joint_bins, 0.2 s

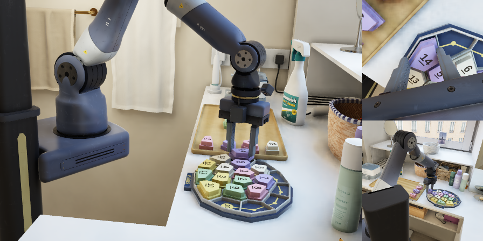R joints 72 40 84 0 56 -84, 204 -452 48, 1 0 -100, 20 -98 0, 45. Torso joints 480. Base. Camera -629 -1000 414, 71 64 -29, 68 -74 4

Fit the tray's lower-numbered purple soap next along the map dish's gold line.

128 130 129 128 124 128 94 128 128 128 128
